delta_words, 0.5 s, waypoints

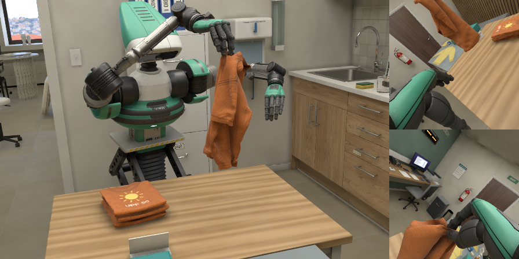R 99 123 1230, 36 86 -37, 60 -51 -62, 0, tips 15 35 125, 22 48 125, 9 51 127, -13 47 121, -27 49 110. L 277 415 1535, -7 97 -24, 23 25 94, 96, tips 15 12 123, 21 -106 124, 4 -106 125, -13 -107 122, -28 -104 102. Base. Camera 641, -1 28 96, 100 4 0

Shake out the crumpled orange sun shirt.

R left 1 up 13 near 1 tipnear 1 cw 1 tipright 1t504536483i497482491m497487493r500501500l500500500 L right 0
